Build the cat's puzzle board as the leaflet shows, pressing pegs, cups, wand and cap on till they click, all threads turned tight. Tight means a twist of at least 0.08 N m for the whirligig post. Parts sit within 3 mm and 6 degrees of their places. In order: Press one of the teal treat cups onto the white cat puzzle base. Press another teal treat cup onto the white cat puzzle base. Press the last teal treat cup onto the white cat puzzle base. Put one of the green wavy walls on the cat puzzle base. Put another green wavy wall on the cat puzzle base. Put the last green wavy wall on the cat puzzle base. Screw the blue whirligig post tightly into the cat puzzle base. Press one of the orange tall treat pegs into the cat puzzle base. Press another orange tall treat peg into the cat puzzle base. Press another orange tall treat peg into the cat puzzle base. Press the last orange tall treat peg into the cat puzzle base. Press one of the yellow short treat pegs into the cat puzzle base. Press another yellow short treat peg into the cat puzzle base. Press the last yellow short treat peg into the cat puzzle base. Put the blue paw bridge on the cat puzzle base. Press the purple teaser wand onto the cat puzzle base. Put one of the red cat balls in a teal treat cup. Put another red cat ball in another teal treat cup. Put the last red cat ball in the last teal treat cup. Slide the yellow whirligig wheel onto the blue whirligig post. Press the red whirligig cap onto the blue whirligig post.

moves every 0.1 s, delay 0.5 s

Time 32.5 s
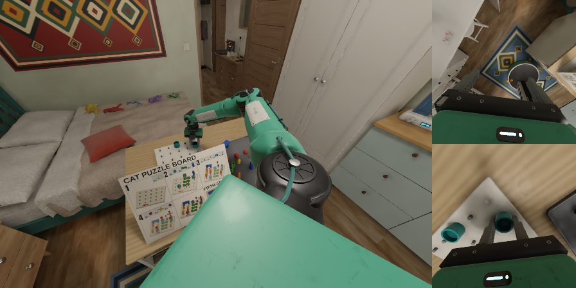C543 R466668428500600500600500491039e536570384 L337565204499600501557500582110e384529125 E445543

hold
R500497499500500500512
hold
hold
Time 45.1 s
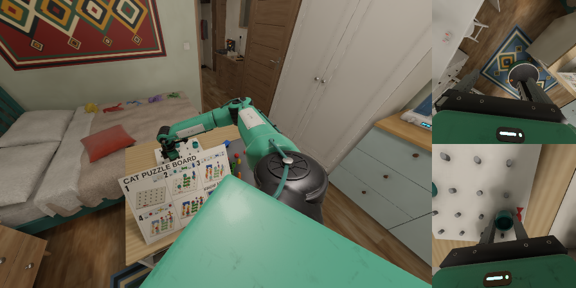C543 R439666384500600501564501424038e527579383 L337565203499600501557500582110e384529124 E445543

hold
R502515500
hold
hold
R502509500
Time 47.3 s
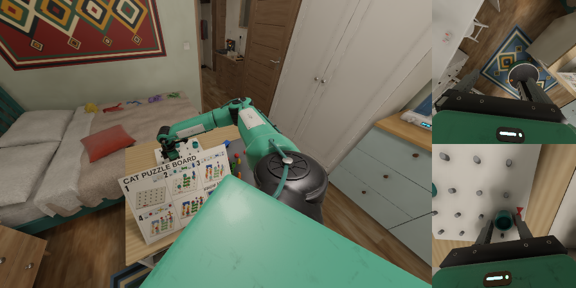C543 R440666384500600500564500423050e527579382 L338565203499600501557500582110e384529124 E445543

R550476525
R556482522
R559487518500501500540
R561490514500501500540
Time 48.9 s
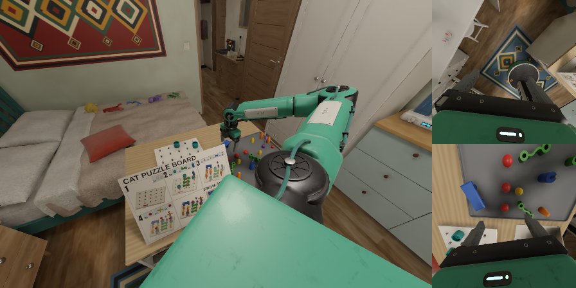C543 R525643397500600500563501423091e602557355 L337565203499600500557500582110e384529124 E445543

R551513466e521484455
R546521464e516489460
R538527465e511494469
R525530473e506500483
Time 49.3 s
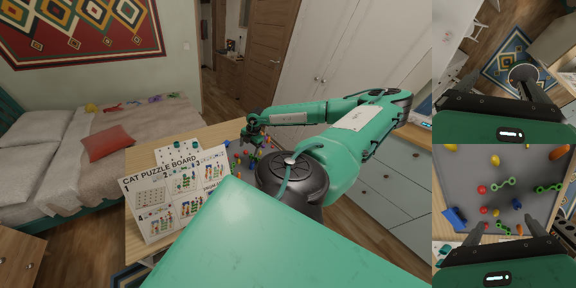C543 R551644387500600500562500422091e617551334 L337565204499600500557500582110e384529124 E445543

R514530484
R506523493
R502514497
R501506499
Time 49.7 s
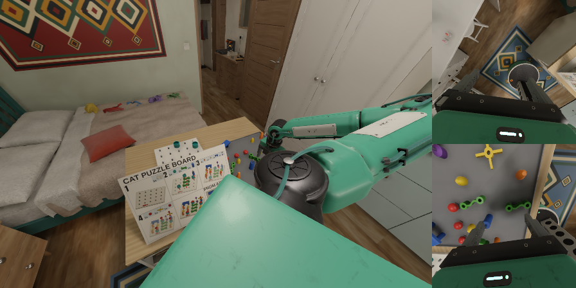C543 R570653372500600500562500422091e624547317 L337565204499600501557500582110e383529125 E445543

R501502499
hold
hold
R501505500500501500500
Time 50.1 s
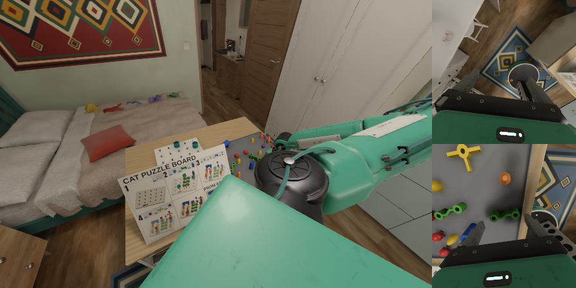C543 R574663367500600500562500422091e624548318 L337565204499600500557500582110e383529124 E445543

R501510500
R501513500
R501513499
R501509499e500505502
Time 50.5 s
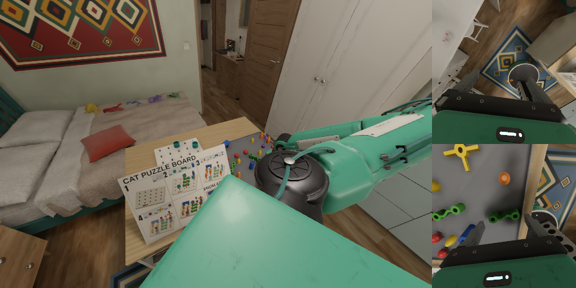C543 R574663367500600500562500422091e624548318 L337565204499600501557500582110e383529125 E445543

R501505499
hold
hold
R500501499500500500460
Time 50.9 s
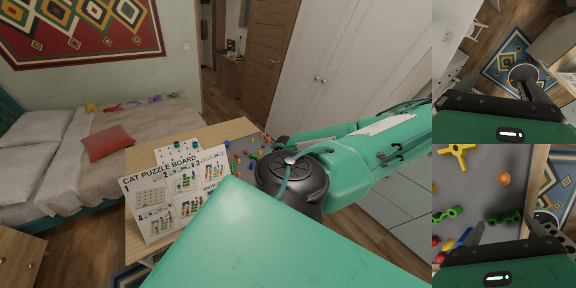C543 R574668367500600500561500421091e623550321 L337565204499600500557500582110e383529124 E445543

R500501499500500500460
R501501499500500500460
R501500499500500500490
R501500500500500500490
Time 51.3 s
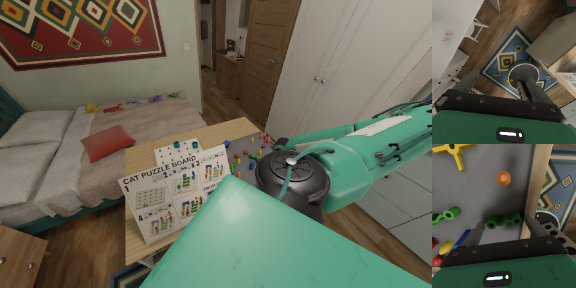C543 R574669367500600500561500421091e623551321 L337565204499600500557500582110e383529124 E445543

R501501500500500500490
hold
R500501499
hold
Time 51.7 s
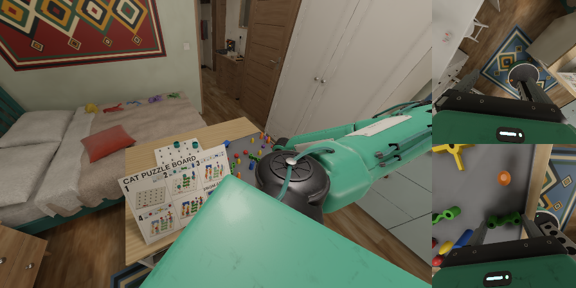C543 R574669367500600500561500421077e623551321 L337565204499600500557500582110e383529124 E445543

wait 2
R501494499
R501485500
R500471500e506488481
R498460501500498500500e505486479
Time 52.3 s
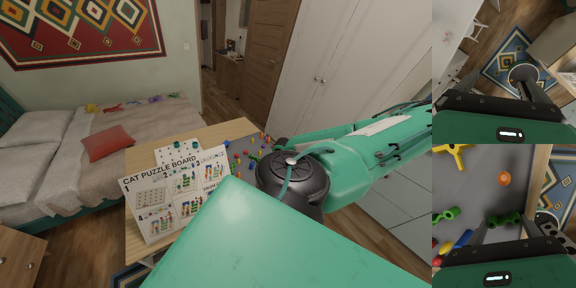C543 R574669367500600500561500421077e623551321 L337565204499600500557500582110e383529124 E445543

R489457508500492500500e501486490
R478460517500486500500e497491505
R466471526500481500500e491500525
R457481532500478500500e486508539
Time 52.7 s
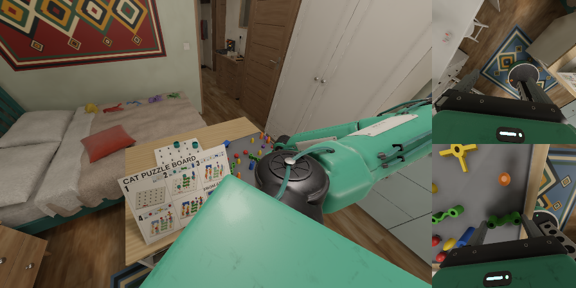C543 R574662367500600500561500421077e625548317 L337565204499600500557500582110e383529124 E445543

R452489534500478500500e481513547
R450493533500479501500e476515549
R449494532500480501500e472515549
R449496530501481500500e471516546
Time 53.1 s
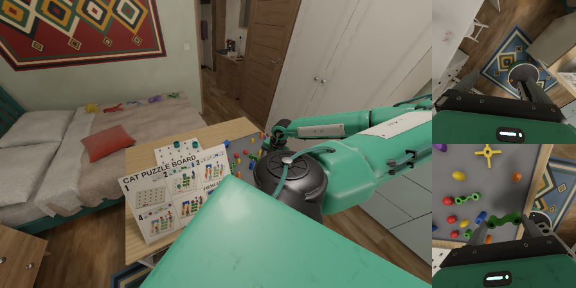C543 R565644375500600500575500434077e623544319 L337565204499600501557500582110e383529125 E445543

R448498529501482500500e468517544
R448499528501483501500
R447500527501483501500
R447500526501483500500
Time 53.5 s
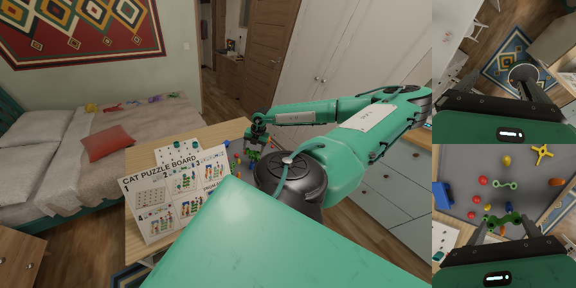C543 R543640389500600499592500462077e613550340 L337565204499600500557500582110e383529124 E445543

R445501524501484500500
R444502522500484500500
R445503520500485500500
R444504519501486501500
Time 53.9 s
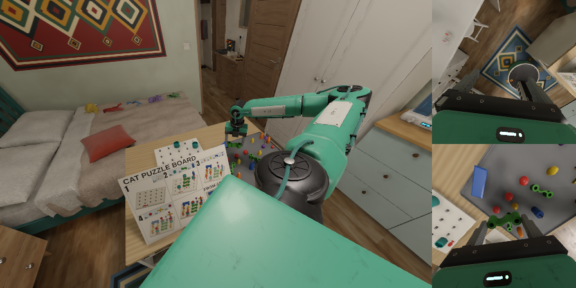C543 R520640402500600500599500488077e597558359 L337565204499600500557500582110e384529124 E445543

R443506516501486501500
R443507514501486500500e445510518
R443510510501487500500e442509515
R443513507501489501500e442511511
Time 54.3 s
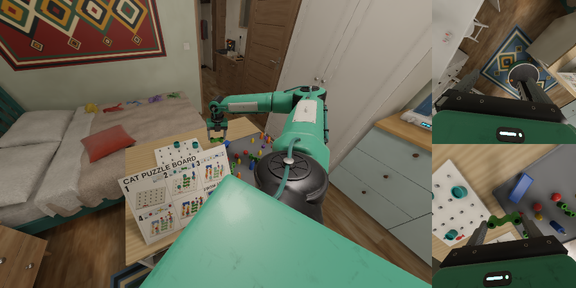C543 R495641413500600499599500513077e576564373 L337565203499600500557500582110e384529124 E445543

R446520502501492501500
R452525498501495500500
R467527495501497500500
R482527495
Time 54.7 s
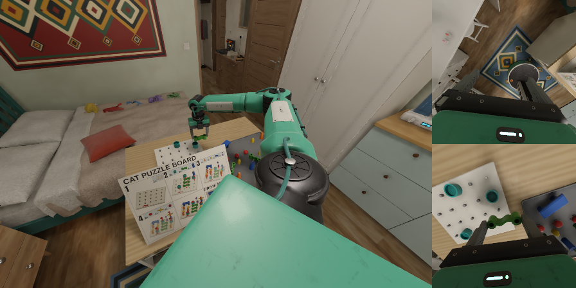C543 R470644419500600499594500534077e552569381 L337565203499600500557500582110e384529124 E445543

R494521497
R499512499
R501506499
R501502499
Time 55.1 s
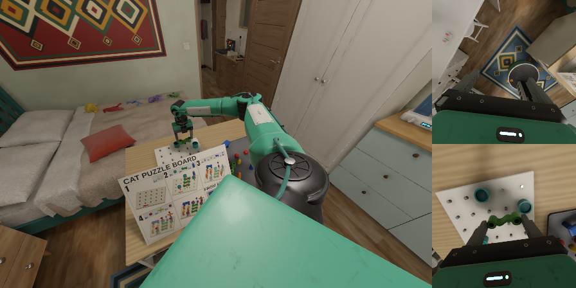C543 R449654419501600499591500542077e531576383 L338565203499600500557500582110e385529123 E445543

hold
hold
hold
hold
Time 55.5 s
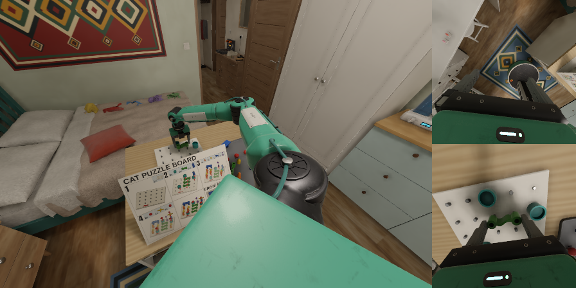C543 R447660419500600500591500542077e528578382 L338565203499600501557500582110e384529123 E445543

hold
R502499499
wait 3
R501503498
R501505497
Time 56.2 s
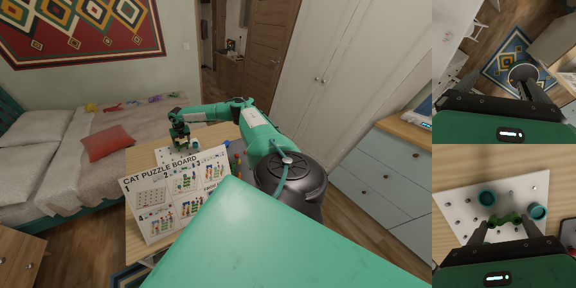C543 R447660419500600500591500542077e529578382 L338565203499600500557500582110e384529124 E445543

R501504498
R501503499
hold
hold
R501501499
